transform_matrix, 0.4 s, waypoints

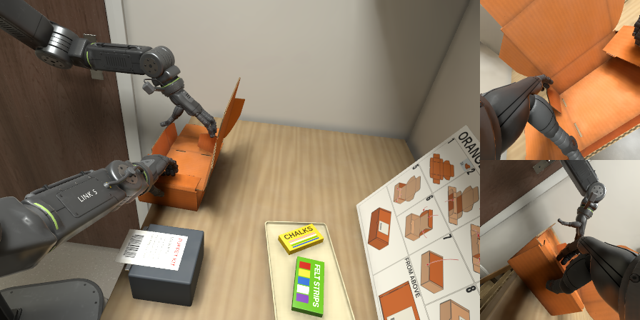R 470 -35 915, 39 28 -88, 21 90 38, 40, tips 13 13 105, 17 66 106, 4 65 105, -11 60 103, -23 62 92. L 546 153 924, -11 -11 -99, -92 38 6, 81, tips 13 31 89, 18 -110 90, 3 -110 91, -11 -111 88, -26 -104 71. Base. Camera 482 -645 1442, 21 77 -60, 97 -21 7
right matrix: -0.897 0.208 0.391 0.470 0.330 0.902 0.277 -0.035 -0.295 0.377 -0.878 0.915; gripper: 0.040; thumb: 0.013 0.013 0.105; index: 0.017 0.066 0.106; middle: 0.004 0.065 0.105; ring: -0.011 0.060 0.103; little: -0.023 0.062 0.092
left matrix: -0.370 -0.922 -0.111 0.546 -0.918 0.381 -0.107 0.153 0.141 0.063 -0.988 0.924; gripper: 0.081; thumb: 0.013 0.031 0.089; index: 0.018 -0.110 0.090; middle: 0.003 -0.110 0.091; ring: -0.011 -0.111 0.088; little: -0.026 -0.104 0.071
base: 0.000 0.000 0.000

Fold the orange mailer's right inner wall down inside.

right matrix: -0.897 0.208 0.391 0.471 0.329 0.903 0.277 -0.035 -0.295 0.377 -0.878 0.915; gripper: 0.038; thumb: 0.012 0.014 0.105; index: 0.018 0.064 0.106
left matrix: -0.370 -0.922 -0.111 0.536 -0.918 0.381 -0.106 0.157 0.140 0.063 -0.988 0.912; little: -0.026 -0.105 0.069
